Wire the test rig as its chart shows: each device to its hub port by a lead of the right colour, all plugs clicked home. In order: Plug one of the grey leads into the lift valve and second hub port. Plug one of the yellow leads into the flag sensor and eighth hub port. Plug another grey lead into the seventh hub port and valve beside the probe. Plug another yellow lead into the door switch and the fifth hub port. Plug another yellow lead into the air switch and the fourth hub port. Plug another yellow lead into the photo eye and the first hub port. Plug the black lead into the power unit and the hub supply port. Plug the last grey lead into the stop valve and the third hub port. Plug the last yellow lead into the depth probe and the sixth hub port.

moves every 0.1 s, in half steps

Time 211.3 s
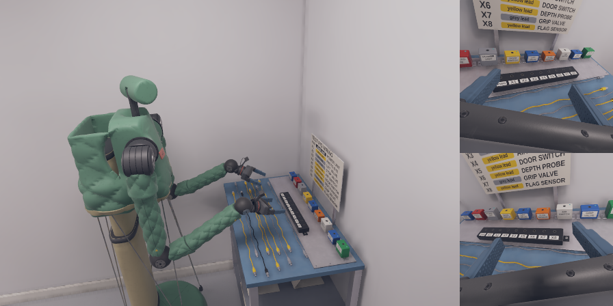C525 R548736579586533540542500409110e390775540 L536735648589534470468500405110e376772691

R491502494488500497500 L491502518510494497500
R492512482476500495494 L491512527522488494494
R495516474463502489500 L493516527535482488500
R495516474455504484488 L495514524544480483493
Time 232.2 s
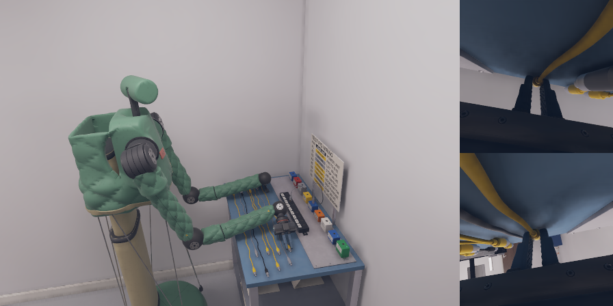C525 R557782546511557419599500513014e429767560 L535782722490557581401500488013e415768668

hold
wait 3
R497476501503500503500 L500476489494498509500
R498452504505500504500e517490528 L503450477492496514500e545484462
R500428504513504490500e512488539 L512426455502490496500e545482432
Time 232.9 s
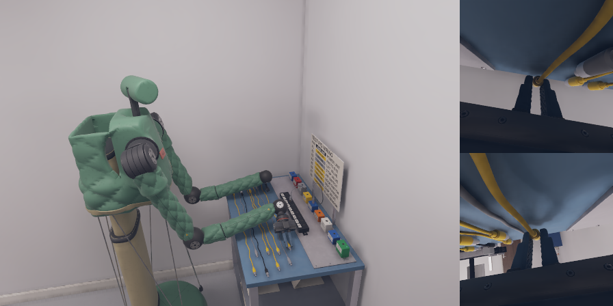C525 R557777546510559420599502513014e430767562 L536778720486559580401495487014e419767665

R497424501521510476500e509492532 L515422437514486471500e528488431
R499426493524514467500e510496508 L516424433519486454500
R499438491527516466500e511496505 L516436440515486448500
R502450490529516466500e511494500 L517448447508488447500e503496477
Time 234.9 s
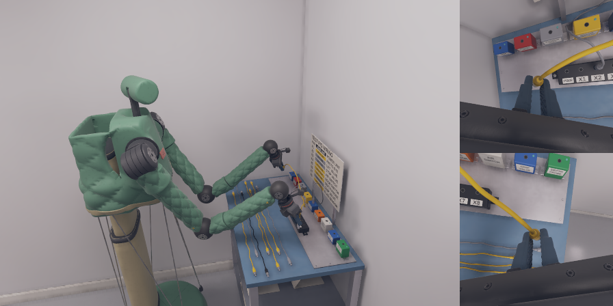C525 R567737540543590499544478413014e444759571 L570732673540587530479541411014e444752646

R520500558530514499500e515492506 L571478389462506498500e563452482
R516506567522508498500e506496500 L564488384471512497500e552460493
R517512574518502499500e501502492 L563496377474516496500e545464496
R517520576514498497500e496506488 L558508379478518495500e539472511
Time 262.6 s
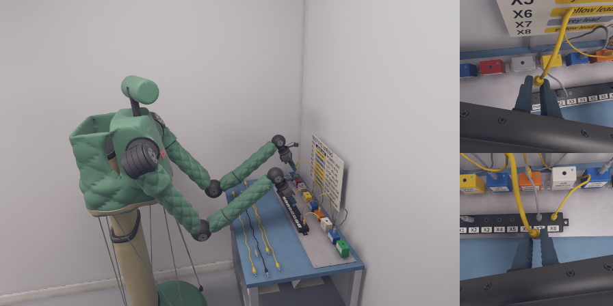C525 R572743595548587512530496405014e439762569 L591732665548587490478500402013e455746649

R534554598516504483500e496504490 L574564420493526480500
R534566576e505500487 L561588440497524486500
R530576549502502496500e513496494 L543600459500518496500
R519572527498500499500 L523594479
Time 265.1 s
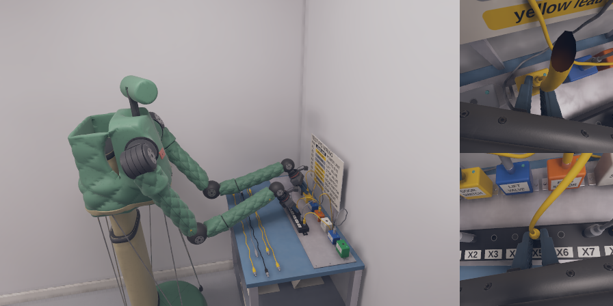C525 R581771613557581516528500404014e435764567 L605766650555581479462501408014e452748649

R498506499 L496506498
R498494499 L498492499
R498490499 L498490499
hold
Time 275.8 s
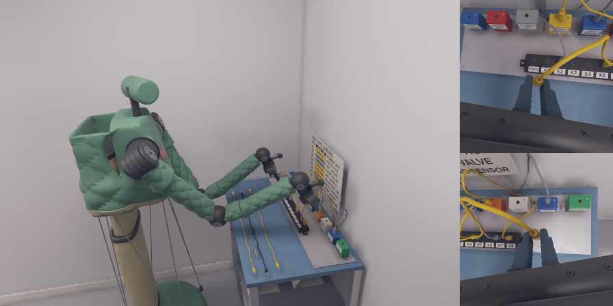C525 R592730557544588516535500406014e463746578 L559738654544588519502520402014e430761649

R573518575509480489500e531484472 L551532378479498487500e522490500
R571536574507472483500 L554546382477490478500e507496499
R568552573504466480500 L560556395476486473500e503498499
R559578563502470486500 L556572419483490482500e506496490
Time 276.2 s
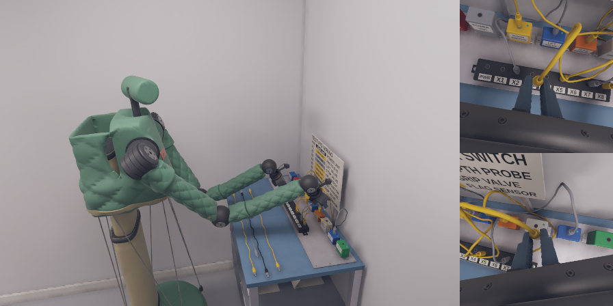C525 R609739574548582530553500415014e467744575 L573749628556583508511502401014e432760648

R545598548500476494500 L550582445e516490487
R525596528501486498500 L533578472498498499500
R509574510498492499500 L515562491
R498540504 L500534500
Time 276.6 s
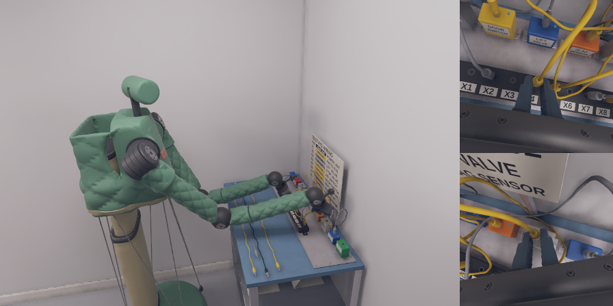C525 R615757579545582535561500420014e468744572 L580764623556583507513500401014e432760646

L497510503501500498500
hold
L497498503
hold
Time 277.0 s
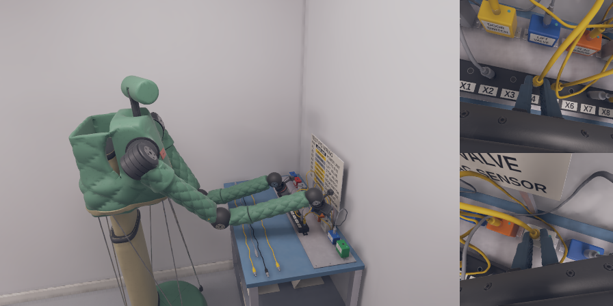C525 R614757579546582535561500421014e467745572 L580765623557582508513500401014e431760646

hold
L498498504
R498496504 L498496506
hold
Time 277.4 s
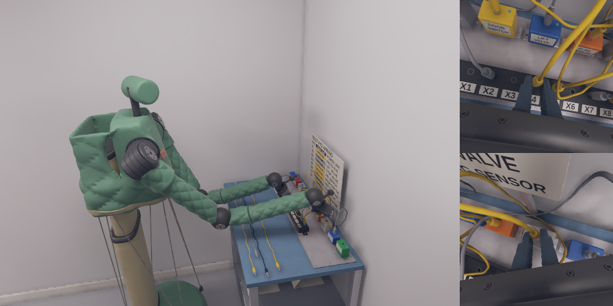C525 R615758580545582535561500421014e467745572 L580765623557582508513500401014e431760646

L497496503
R497496503
hold
R497498501 L497500501
R496506500 L497506501498500499500
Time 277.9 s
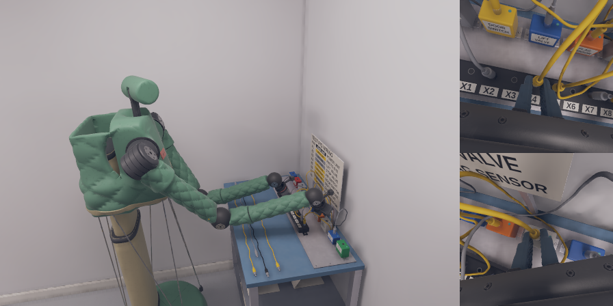C525 R615758580545582535561500421014e467745572 L580765623557582508513500401014e431760647

R495514502 L497514501
R495516502501502498500 L497516501
R497514503 L497514501
R497514501 L497514501
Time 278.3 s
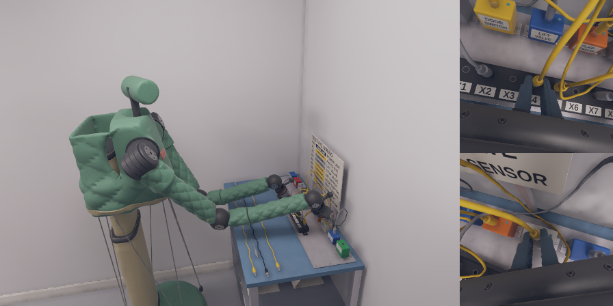C525 R614762580546582535560500420014e466746572 L580769623557582507513500401014e430761647

R497516501 L497518501
R497520501 L497522501500500500500
R497526501 L497526501
R497528501 L497528501
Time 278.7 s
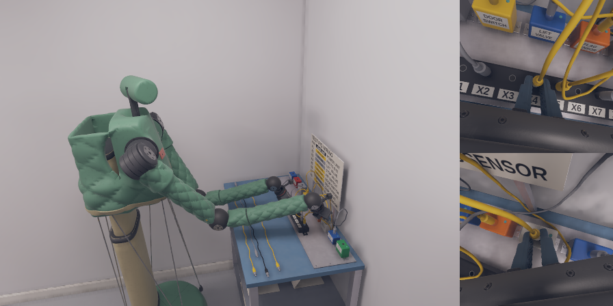C525 R614763580548581535560499420014e465746571 L580770623559581507513499401014e429761647

hold
R497506501 L497506501
R497494501 L499494502
R497492501 L497492501
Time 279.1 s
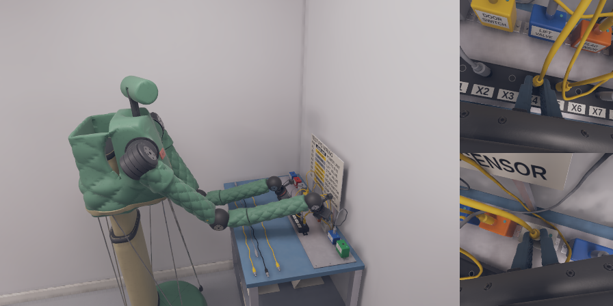C525 R614764580547581535560500420014e465746571 L580771623557582507513500401014e429761647

L497492503
L497494503
hold
R497494501
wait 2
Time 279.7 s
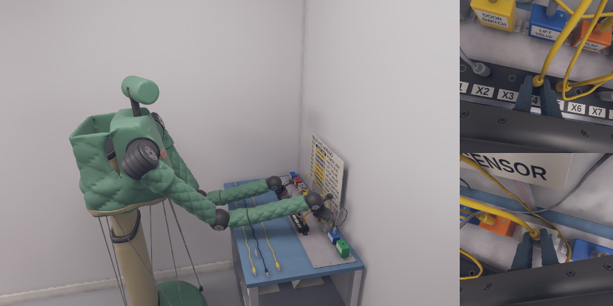C525 R614764580546582535560500420014e465746571 L580771623557582507513499401014e429761647

R497494501500500500510 L497494501500500500510
R497494501500500500507 L497494501500500500507
hold
hold
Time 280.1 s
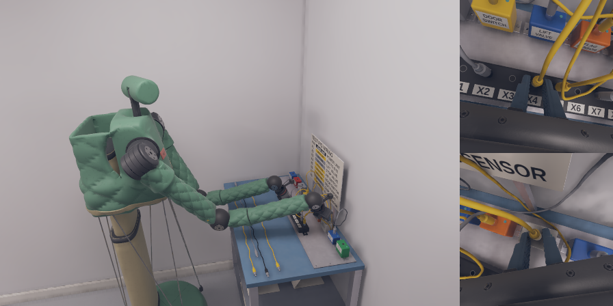C525 R614763580546582535560500420021e465746571 L580770623557582507513499401021e429761647

R496492500 L493496501501500498500
R485472494499498497500 L477482499499504493500
R477450488496496490500e494504500 L460468499500508483500
R472438484489494478500 L449460503506506468500
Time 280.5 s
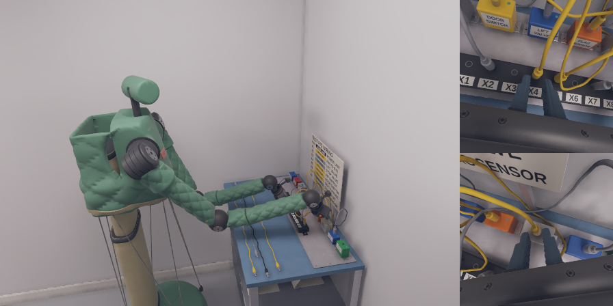C525 R612758578548581534561497421021e464748571 L576767623561579505510499400021e424764648

R470440484485490468500 L449460508514502454500
R469450481476490462500 L450464512526498452500
R469458481471492460500 L455470516537496457500
R467466480466494462500 L459476520546494467500
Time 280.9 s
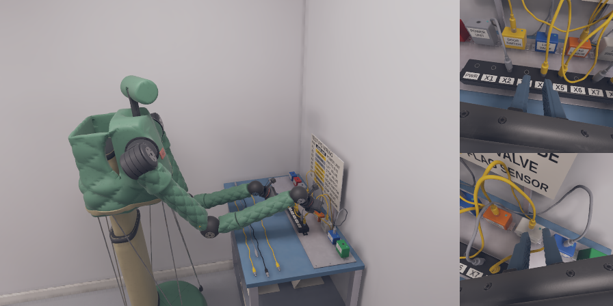C525 R605747574567570525561466429021e453755568 L565759625583552519513516402021e407770653

R461474478460494466500e444538469 L460482525551492475500
R456476476458496470500 L460486525554486485500
R449478471459498475500 L460490529554482496500e493502508
R447482466459502479500 L461490532550476503500e506498500
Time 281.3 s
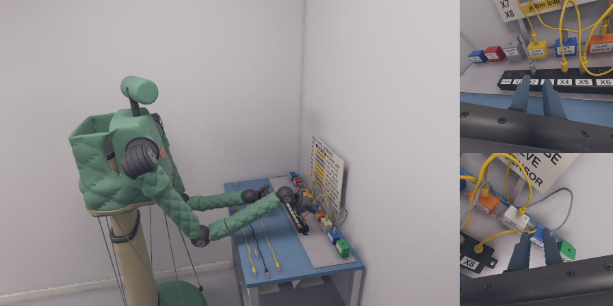C525 R596742568580560507553436445021e440763560 L557757631583534544524550416021e400772657

R445488465458502485500 L462492534550472510500
R446494463460504492500 L462492534547470517500
R448498464462506498500 L462490536543470522500
R449502466462508502500e470512484 L463490539541472527500
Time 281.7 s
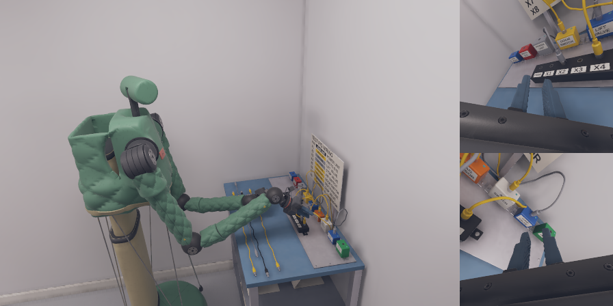C525 R585742560583555488548420464021e429768553 L549756638568525569530576443021e401772655

R448502468462510508500 L462490541538474535500
R449504473462512513500 L461492543534476540500
R449506471464514515500 L463496543530480544500
R449510471465516518500 L465498544525484549500
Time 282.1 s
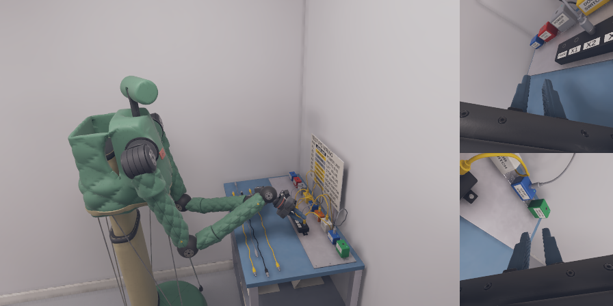C525 R575744553576556467553417481021e424770550 L542755646550524583511593466021e403771653

R450508469466516521500 L467498545522488552500
R450510469467514523500 L466502547519492555500e514496508
R450512469468514526500 L467504549514494555500e512498513
R448514468468514530500 L466506551512496557500
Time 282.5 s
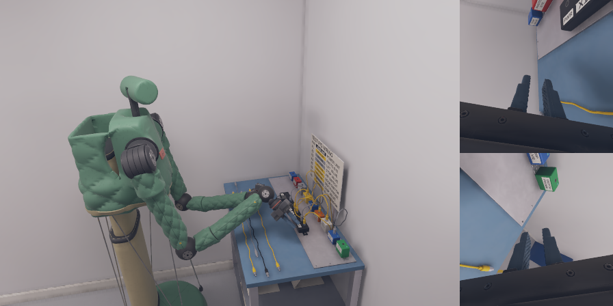C525 R565746547562558447565424494021e422771547 L535756655535530589475594478021e404771655

R451516467468512532500 L466508551510500556500e494500489
R450520463468508537500 L467510556508502555500e482502475
R449524460469506539500 L465510555503506555500e482502482
R448528457470506542500 L463512559501508556500e479502477
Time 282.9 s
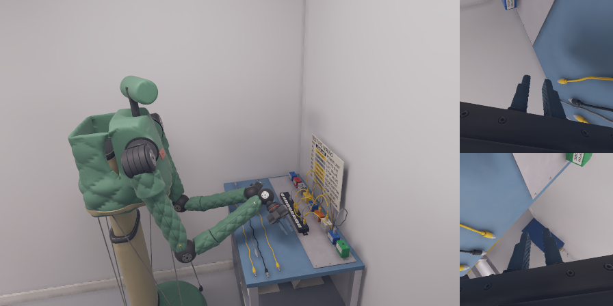C525 R555751539544557430583444506021e422771542 L529758666524538589439577483021e400772653

R447530455472504543500e499500476 L462512562499510556500e481502484
R447532455476500542500e484506508 L462518562497512555500e484504502
R445538454480498544500e467510538 L461518564493514553500e484504496
R441548454485496543500e460510535 L455528568489514554500e479502483
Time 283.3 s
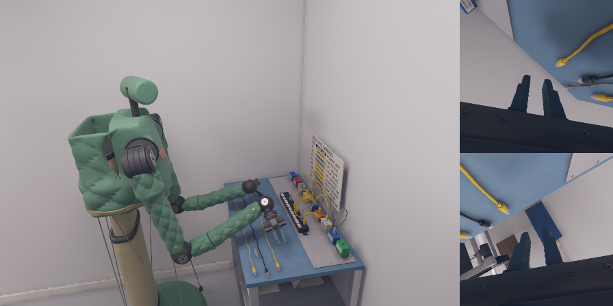C525 R545759529526556421595473513021e416772542 L521762679515549586413547488021e394773651

R441552454491496537500e459508511 L452534560488512551500e482502491
R449552462495498528500e461506527 L456538545492504542500e493500497
R460546475499500519500e472504536 L465538527495496528500e499498482
R480528492500502511500e490500524 L483524510498496514500e505496476
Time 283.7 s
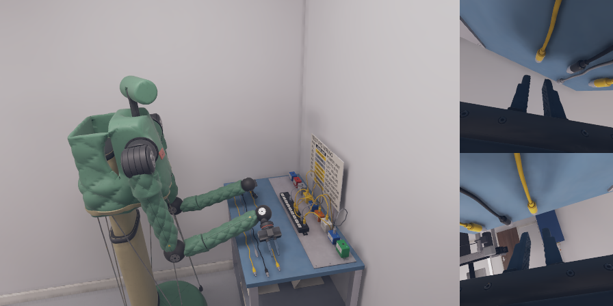C525 R536769522518557420598491515021e407774547 L513770687504556583403523488021e390773648

hold
R500496500500500500500
L497496501
R498498499500500500500 L498500504499498502500
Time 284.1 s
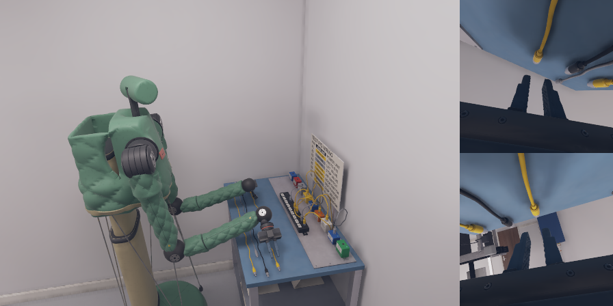C525 R535771521516558420599493515021e406774547 L513771688502556583403521488021e390773646

R503510497498502504500 L507512509498500516500
R510524491498502510500 L516524515497500529500
R514538486498502510500 L516536519497500529500
R509542482499502508500 L510540519498500521500
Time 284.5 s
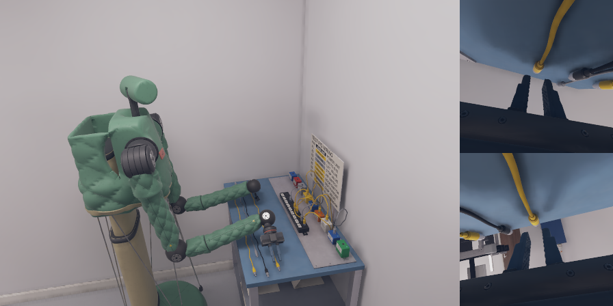C525 R538777519512557419599499513021e409773547 L516777691491557582401503487021e396772648

R502534486 L500534515498500510500
R497522490 L495520513
R495512496 L494512509500500500500
R498506499 L498506506
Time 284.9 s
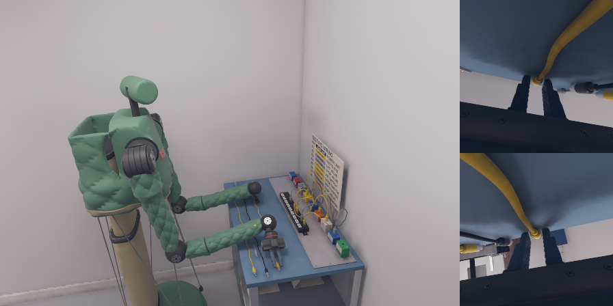C525 R538782517511557419599500513021e409774545 L516782693490557582401501487021e397772649

hold
L499500502
R497498501500498500479 L499498502500500500479
L497498501
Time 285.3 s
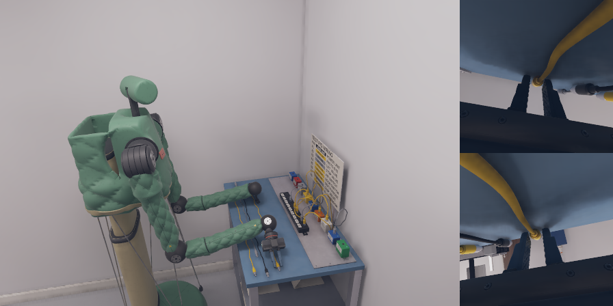C525 R538782517511557419599500514021e409774545 L516782693490557582401500487021e397772649

hold
hold
hold
R500498500
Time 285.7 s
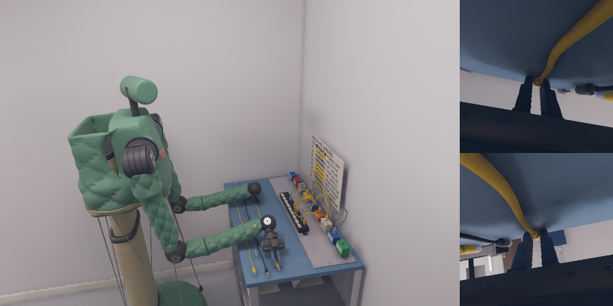C525 R538782517511557419599500514014e408774545 L516782693490557582401500487014e397772649

hold
hold
R499494502502500501500 L497496501
R499476508509498510500 L501480498498502499500
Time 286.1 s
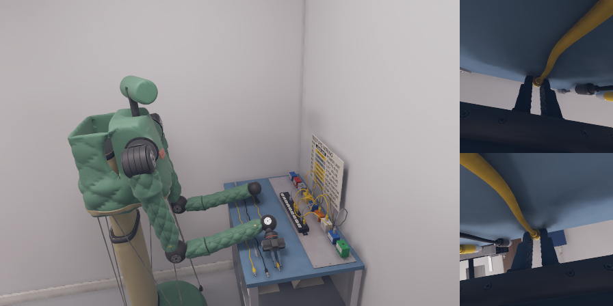C525 R538782517511558419599501514014e409774545 L516782693490557582401500487014e397772649

R499454519513496516500e532492550 L503458497496504498500
R501434539500508504500e537488580 L510436497490500487500
R503426562483520484500e537484595 L516426502485494474500e533494498
R506430569472526467500e526486573 L521430506480488468500e538492502
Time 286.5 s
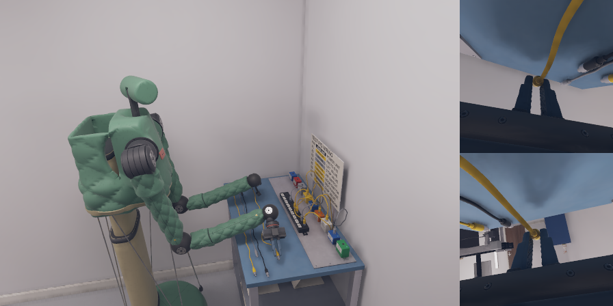C525 R539771524506558419600502509014e414772558 L518771692495563578401508486014e399772648

R507442563474522457500e517490539 L521444511480486468500e539492509
R506452554479518451500e510498502 L520454510482486471500e535492504
R504458549485514446500e503500499 L520458510482486471500e534492507
R504462543495508444500 L519460508481486473500e533492503
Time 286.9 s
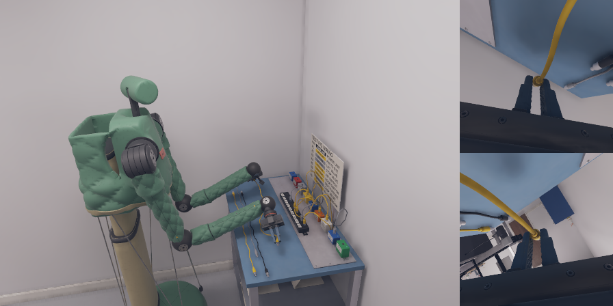C525 R541760537513541410593464496014e414771563 L523760695503574567408529473014e405770649

R505464541502504442500 L520462510483488474500e533492509
R505466541509504441500e495502496 L521462513483486474500e535490504
R506466539514502443500e498500495 L520466515480486475500e533490509
R506468533521500448500e496502494 L521466513480486475500e535488504
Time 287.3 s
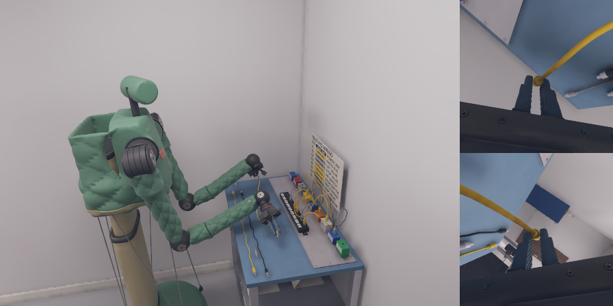C525 R542753546528540413571430490014e411772563 L528753698511581557418540459014e411769650

R507472531525500448500e496502498 L521466513480486475500e534490507
R506472528529500449500e499502493 L521466511479484477500e536488502
R507472526534500453500e501500492 L521466513479484477500e536488506
R509472525537502457500e507500492 L523466513479484477500e538486498
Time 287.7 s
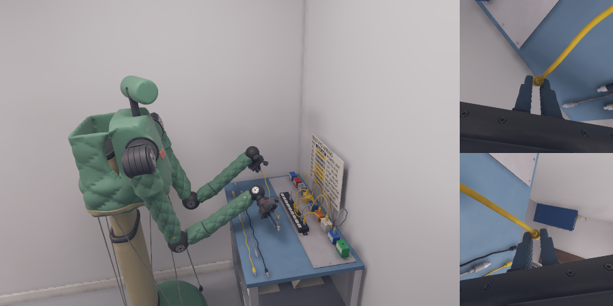C525 R543749551541546421547415475014e409772562 L532748700519586548429546446014e417767651

R514472525543502459500e511498505 L524466514477482476500e538486502
R517472526547502465500e520496497 L529464514476480475500e545482505
R520474525549504470500e529494499 L531464515473478476500e548480500
R528478526552504478500e545492495 L535464514469476475500e554476494
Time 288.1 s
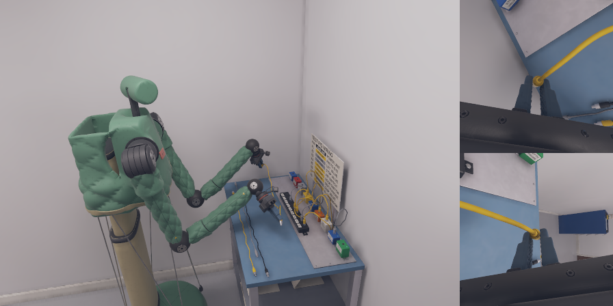C525 R548743557553559439522421443014e411772561 L539740703529589534448545427014e424764651

R535480531557502488500e554486511 L540464514467474476500e559472492
R543478539559498498500e572480510 L546464514462470476500e561470505
R546478551558494506500e582474520 L551464512460468477500e566464501
R549476570553488513500e593468527 L560466511458468481500
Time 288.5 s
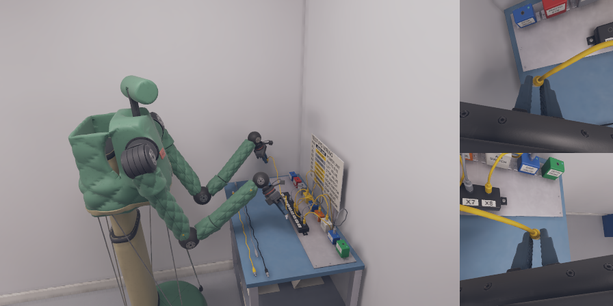C525 R557740566553578467523449417014e423769564 L549734706539591517473529408014e436758650

R547472592549486518500e594462534 L569470504457468483500e580452485
R538474613538488518500e586462526 L577472497460472486500e572454503
R527482625525494512500e566466529 L574480493468478489500e563456504
R517496634514500503500e546476519 L574486489475484492500
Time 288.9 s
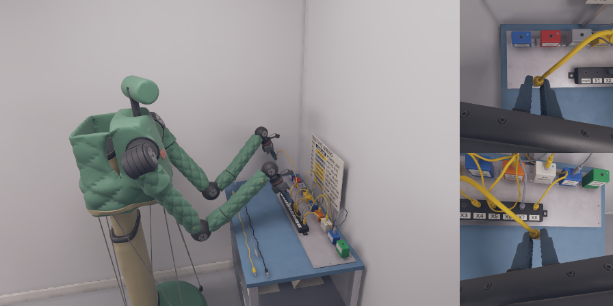C525 R564736587546588489533472410014e439762570 L564730706544590502491507401014e450749648

R508506635508506497500e536482506 L569492485483490493500
R505518631506508491500e522488509 L566498481490494494500e538472507
R504526629507508488500e517488511 L565506479495498491500e521488534
R509532633514506486500e512490518 L566516481497500490500e514494536
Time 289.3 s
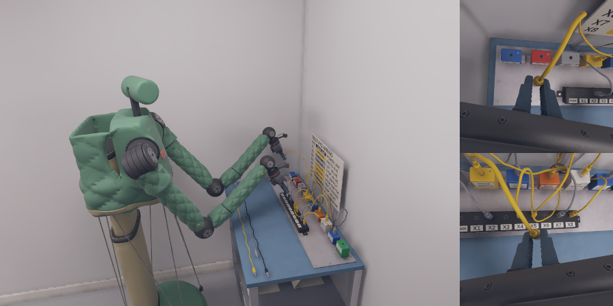C525 R566739615550586491527475407014e443759572 L578730703548588496496498400014e457744649

R516536630520502487500e514490512 L565524483501502487500
R523542630531500489500e515488517 L565536479502504486500
R528548623536502491500e524486505 L564550476504506484500
R530562607530508495500e523484513 L558574478
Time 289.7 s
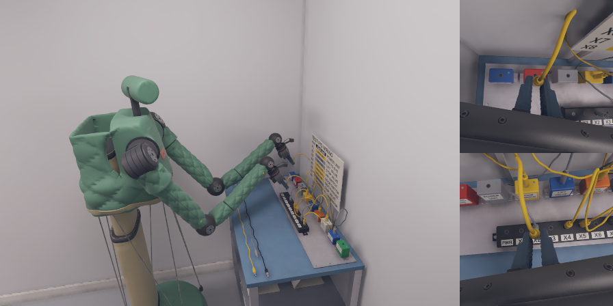C525 R572750645556583507522494403014e445758575 L594740699556582495493499400014e458743651

R531576584519512497500e536480502 L547594485
R522572548509508499500e529486492 L527590492
R513562516504504500500e515494489 L509574495
R503534499 L498540495
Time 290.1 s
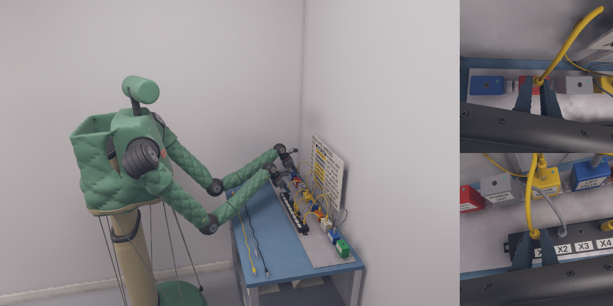C525 R576764654556582509517500401014e449756574 L600757698557582495493499400014e456745651

R497510497 L495512496
hold
hold
hold
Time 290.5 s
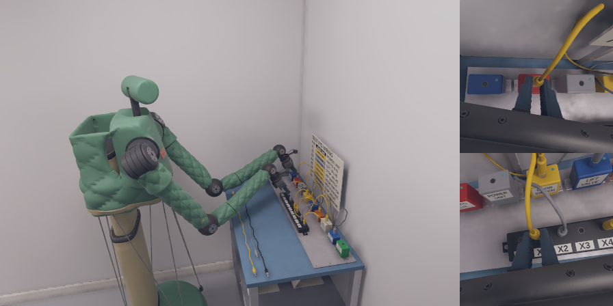C525 R576764654557582510517500401014e448756574 L599758698557582496493500400014e455745651

hold
R500498496 L499496497
R498496495 L498494495
R498496495
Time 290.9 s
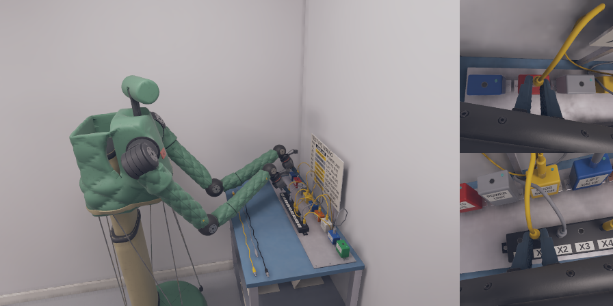C525 R576765653557582509517500401014e448756574 L600758698557582495493500400014e455745651

hold
hold
hold
R499506497 L499508497
R497516497 L499516497501500498500
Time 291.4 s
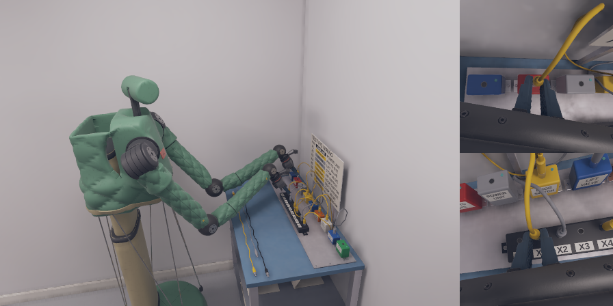C525 R576765653557582509517500401014e448756574 L600758698557582496493500400014e455745651

R497520497 L496518498
R496516498 L496514498
R496512498 L499512497
R496516498 L499516497
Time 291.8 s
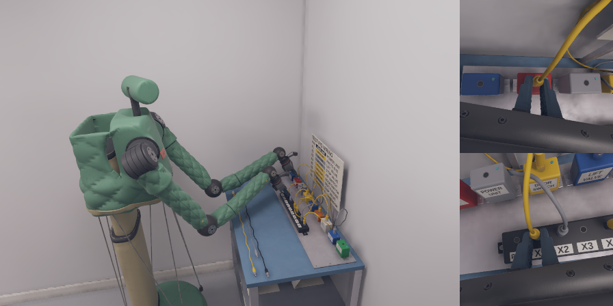C525 R576769653557582509517500401014e447757573 L599762698558582496493500400014e454746651

R499522497 L499522497
R499526497 L499526497
R499528497 L499528497
R498524499500500504500
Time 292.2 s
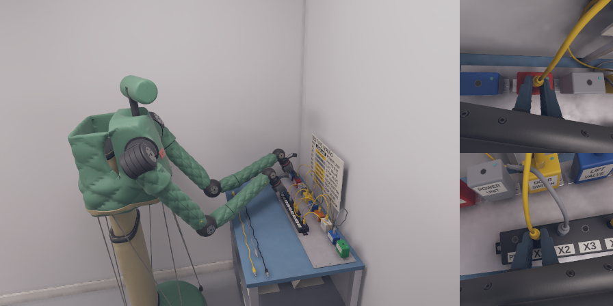C525 R576771653558581510517500401014e447757573 L599764697559581496493500400014e453747652

R498506499 L498508499
R499494497 L499496497
R499490497 L499492497
hold
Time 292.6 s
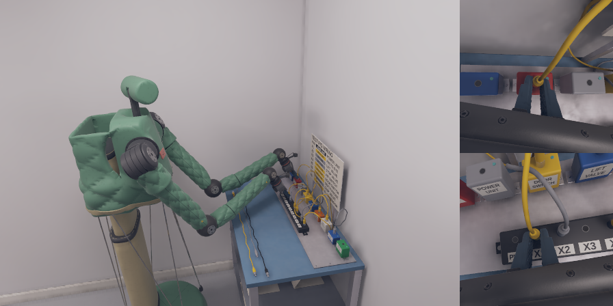C525 R576771653556582510517500401014e447757573 L600764698557582496493500400014e454747652

R496492498 L498494499
hold
hold
R497494497
R497494497500500500500
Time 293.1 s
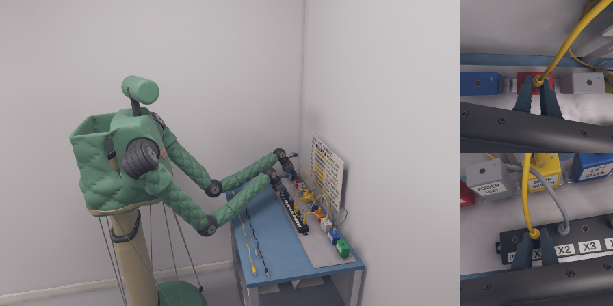C525 R576771653556582510517500401014e447757573 L600764698557582495493500400014e454747652

hold
hold
R497494497500500500510 L499494497501500498510
R497494497500500500507 L499494497501500498507
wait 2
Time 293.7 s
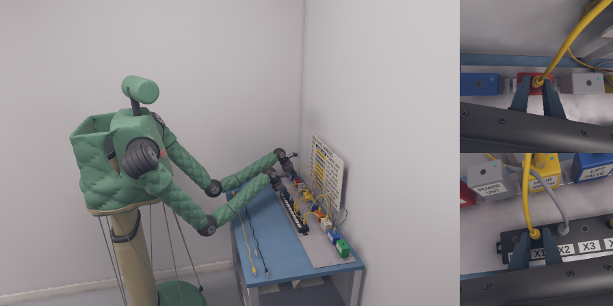C525 R576770653556582510517500401021e447757573 L600764698558582496493500400020e453747652

R489492495503498499500 L492488499502500501500
R473478493509492495500 L481466499504502500500
R460464488515488484500 L472444499512506496500
R456458482516492466500 L468438500523508492500
